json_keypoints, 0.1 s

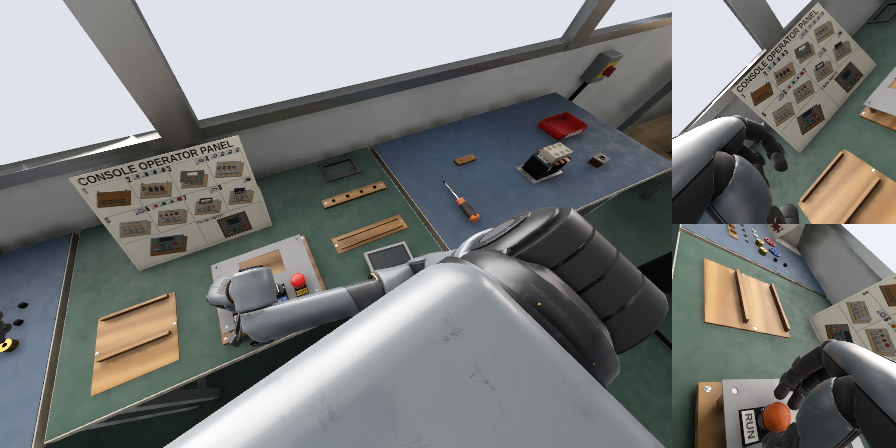R 382 90 82, 1 -1 -100, 77 64 0, 33, tips 16 22 123, 26 73 125, 6 72 124, -13 41 62. L 419 393 291, 0 0 -100, -91 42 0, 19, tips 18 -21 108, 26 -70 109, 6 -44 75, -13 -40 67. Base. Head -33 57. Camera 109 -37 715, 45 -29 -84, -54 -84 0
{"right": {"points": [380.9, 90.5, 202.3, 361.0, 72.7, 82.3, 402.0, 107.0, 82.3], "thumb": [16.0, 22.4, 123.0], "index": [25.9, 72.5, 124.5], "middle": [5.6, 72.3, 124.1], "ring": [-13.3, 41.2, 61.5]}, "left": {"points": [419.4, 393.1, 410.7, 401.6, 401.3, 290.8, 437.1, 385.1, 290.7], "thumb": [17.8, -21.5, 108.1], "index": [26.1, -70.4, 108.7], "middle": [5.6, -43.6, 74.6], "ring": [-13.1, -40.4, 66.6]}, "base": [0.0, 0.0, 0.000], "head": [-0.570, 1.000]}

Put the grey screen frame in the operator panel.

{"right": {"points": [381.3, 91.2, 221.2, 361.3, 73.3, 101.2, 402.6, 107.9, 101.3], "thumb": [17.0, 22.1, 123.1], "index": [25.6, 72.1, 124.8], "middle": [5.6, 72.4, 124.1], "ring": [-13.4, 40.4, 65.6]}, "left": {"points": [419.6, 393.1, 410.6, 401.6, 401.3, 290.6, 437.5, 384.9, 290.6], "thumb": [18.3, -21.6, 108.1], "index": [26.2, -70.3, 108.7], "middle": [5.6, -44.0, 74.3], "ring": [-13.2, -40.4, 66.7]}, "head": [-0.569, 1.000]}
